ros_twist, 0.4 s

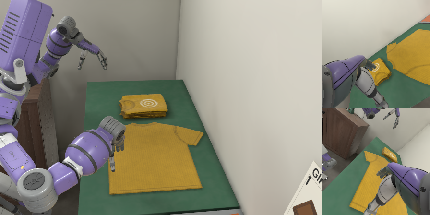R 462 -158 144, 6 -1 -100, 9 100 -1, 96, tips 15 -12 123, 21 106 124, 4 106 125, -13 107 122. L 378 368 281, 0 0 -100, -100 0 0, 96, tips 15 12 123, 21 -106 124, 4 -106 125, -13 -107 122. Base. Camera 450 -1241 985, 14 86 -50, 99 -14 4

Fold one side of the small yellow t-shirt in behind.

right_twist: {linear: {x: -0.021, y: -0.005, z: -0.001}, angular: {x: 0.04, y: 0.11, z: 0.03}}
right_gripper: {position: 0.096}
right_thumb: {thumb_x: 0.000, thumb_y: 0.000, thumb_z: 0.000}
right_index: {index_x: 0.000, index_y: 0.000, index_z: 0.000}
right_middle: {middle_x: 0.000, middle_y: 0.000, middle_z: 0.000}
right_ring: {ring_x: 0.000, ring_y: 0.000, ring_z: 0.000}
left_twist: {linear: {x: 0.000, y: 0.000, z: 0.000}, angular: {x: 0.00, y: 0.00, z: 0.00}}
left_gripper: {position: 0.096}
left_thumb: {thumb_x: 0.000, thumb_y: 0.000, thumb_z: 0.000}
left_index: {index_x: 0.000, index_y: 0.000, index_z: 0.000}
left_middle: {middle_x: 0.000, middle_y: 0.000, middle_z: 0.000}
left_ring: {ring_x: 0.000, ring_y: 0.000, ring_z: 0.000}
cmd_vel: {linear: {x: 0.000, y: 0.000}, angular: {z: 0.000}}
